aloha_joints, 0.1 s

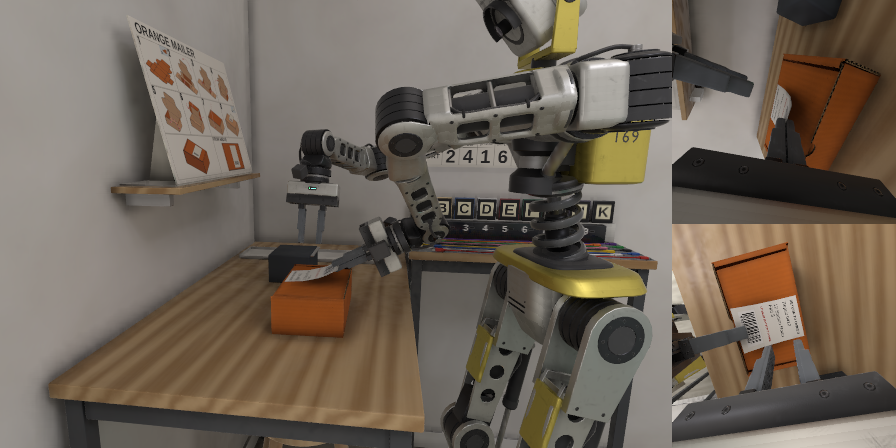R joints 57 42 -60 104 70 -89 -23, 454 -152 153, 10 20 -98, 97 -24 5, 28. L joints 85 -16 -134 102 -162 91 -135, 397 -102 105, 88 -19 -44, -43 9 -90, 0. Torso joints 469. Base. Camera 505 743 349, -12 -98 -18, -99 12 1
[1.480, -0.285, -2.330, 1.784, -2.827, 1.580, -2.348, 0.00, 0.996, 0.738, -1.046, 1.824, 1.227, -1.555, -0.400, 0.25, 0.469, 0.000, 0.000, 0.000]

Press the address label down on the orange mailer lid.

[1.439, -0.284, -2.345, 1.764, -2.856, 1.586, -2.350, 0.00, 1.004, 0.616, -1.133, 1.744, 1.116, -1.578, -0.351, 0.25, 0.469, 0.000, 0.000, 0.000]
